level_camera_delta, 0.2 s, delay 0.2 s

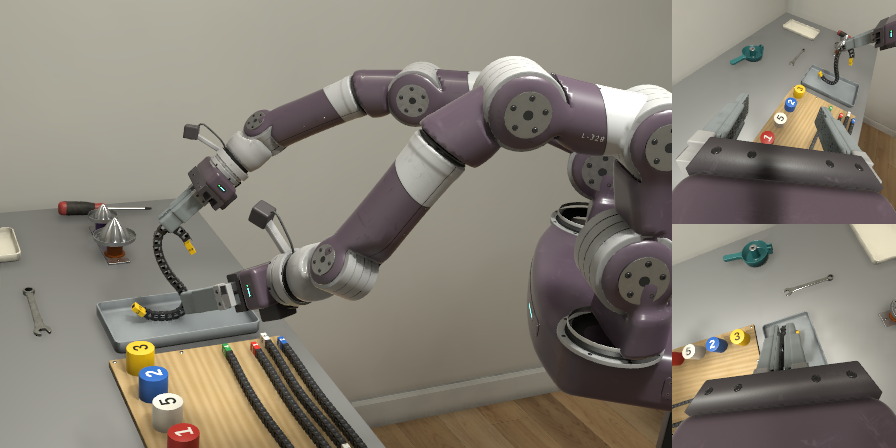R -226 671 1540, -69 69 -23, -30 2 95, 9. L -99 601 1158, -68 48 55, 65 5 76, 94. Camera 864, 3 39 92, 100 -9 0

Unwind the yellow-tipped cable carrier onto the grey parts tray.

R530569503500499494491 L500500500500500500500
